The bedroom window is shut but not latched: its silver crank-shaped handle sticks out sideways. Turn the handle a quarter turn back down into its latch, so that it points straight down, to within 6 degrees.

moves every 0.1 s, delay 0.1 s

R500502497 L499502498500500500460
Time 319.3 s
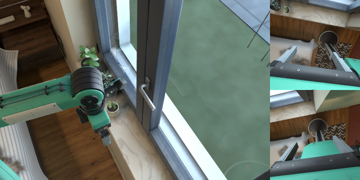C557 R529659238501600499547499412110e558618150 L472674330501600500547500412110e378641304

L499501499500498498500
L501505501499496494500
L505510506497493489500
L509515511495489485500
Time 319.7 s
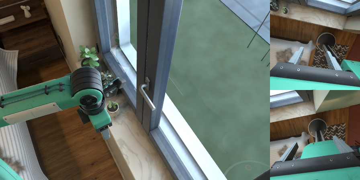C557 R529659237501600499547499412110e558618150 L474676332510599497552493415070e375645306

L513521515494485480500
L517525519494481476500e499524520
L518525520493480474500e498524517
L518524520493480474500e498524516
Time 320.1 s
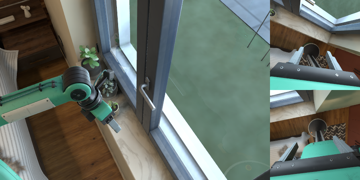C557 R529659238501600499547499412110e558618150 L482687341544589493565463433070e367659308

L518523521493480473500e499522514
L517523521494480473500
L516524522493480474500
L516523524493481474500
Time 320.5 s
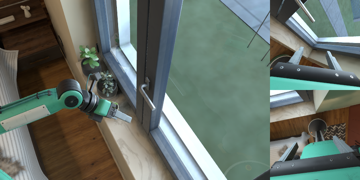C557 R529659237501600499547499412110e558619150 L491697351577563502559430460070e360670305

L515523526493480474500
L513523526493480474500
L512523525493480473500
L510522525494479474500
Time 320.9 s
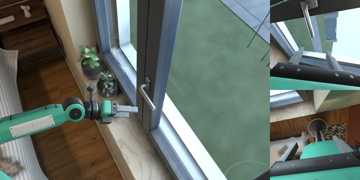C557 R529659238501600499547499412110e558619150 L498707363593530522533407485070e358682308

L508521523494481476500
L507518519495485480500
L504513514496489486500
L501509509498492491500
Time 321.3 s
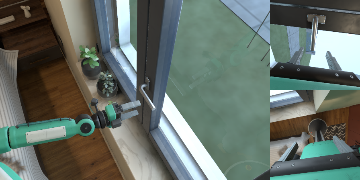C557 R529659238501600499547499412110e558619150 L503715372590504542505400499070e362694315

L499505504499495495500
L499502500
hold
hold
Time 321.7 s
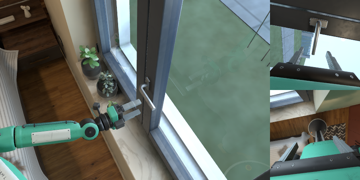C557 R529659237501600499547499412110e558619150 L503716373589501546501400500070e363695317

hold
hold
hold
L496500498
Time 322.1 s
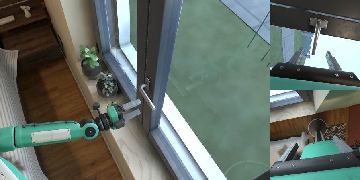C557 R529659238501600499547499412110e558619150 L503716374589501546501400500070e363695317

L495500498
hold
hold
hold
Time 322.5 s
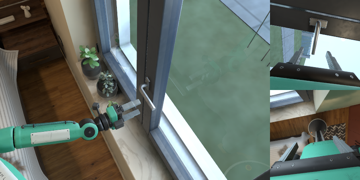C557 R529659237501600499547499412110e558619150 L503716373589501546501400500070e363695317

L505501505500500499490
L513501510
L519502514
L521501515
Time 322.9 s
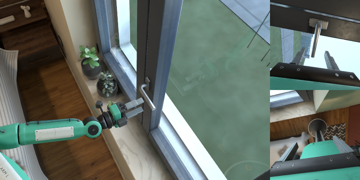C557 R529659237501600499547499412110e558619150 L509716378589500546500400500060e368695323

L517501512
L511500508501500499460
L505500504501500499460
L502500501500500500460
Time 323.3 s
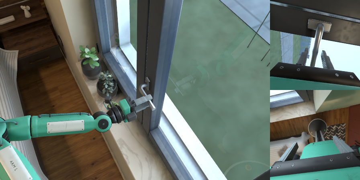C557 R529659238501600499547499412110e558619150 L515716382589499546499400500020e374695329

hold
L499499500
hold
hold
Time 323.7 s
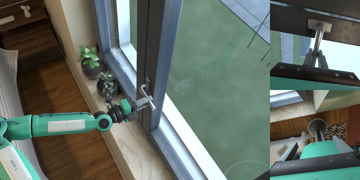C557 R529659237501600499547499412110e558619150 L516717382589500546500400500018e375695329

L499503500506500503500
L499508500512500506500
L499514502519500510500e522508520
L498518503524501513500
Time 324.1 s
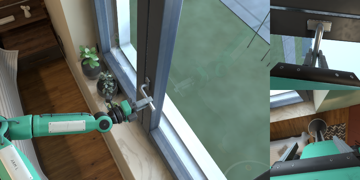C557 R529659237501600499547499412110e558618150 L515720382589499546507401485018e375696330

L497519505526501514500
L496518507526500515500
L495517509526500515500
L494516510526500514500
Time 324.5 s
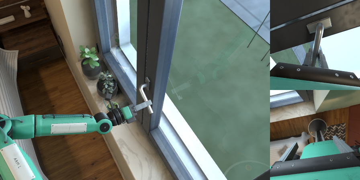C557 R529659238501600499547499412110e558618150 L514727385589500546526417450018e377695331

L493514512527500514500
L493513513526500514500
L492511514526500514500
L492509515526500514500
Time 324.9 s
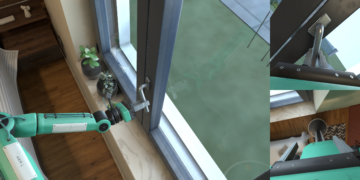C557 R529659237501600499547499412110e558618150 L511733390589500545539449423018e378694332

L491507516526499514500
L491505516526499514500
L492503515523500512500
L494501512518500509500
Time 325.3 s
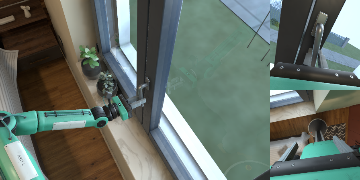C557 R529659237501600499547499412110e558618150 L508735397589500545545488411018e379693333

L496500508512499506500
L497500505508499504500
hold
L499499502
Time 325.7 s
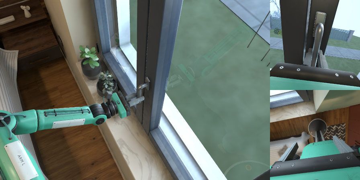C557 R529659237501600499547499412110e558618150 L507736399589501545545501411018e379693333

hold
hold
L498499501502500501540e515514513
L497499500502500501540e515512512
L492500497502499501540e512506510
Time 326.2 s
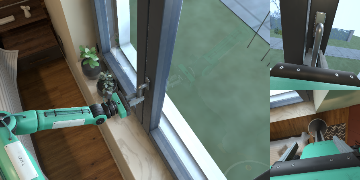C557 R529659237501600499547499412110e558618150 L507735399589500545545502411032e379694332

L485501492501499501540
L477499487501500500540
L470499484501500500529
L467500482
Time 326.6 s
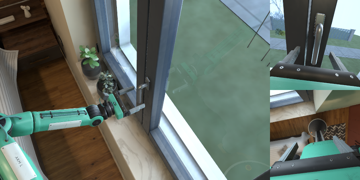C557 R529659238501600499547499412110e558618150 L500735396589501546546503411109e373690327

L467500482
L470500484e497499496
L476500487e499502499
L482500491
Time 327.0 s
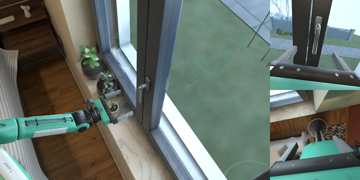C557 R529659237501600499547499412110e558619150 L486735389589501546546504411110e365685318

L488501494
L493501496
hold
hold
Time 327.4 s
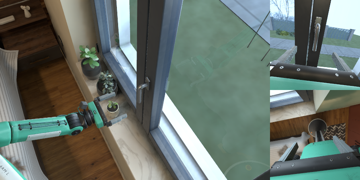C557 R529659238501600499547499412110e558619150 L483735387589501546546504411110e364683316

hold
hold
hold
hold
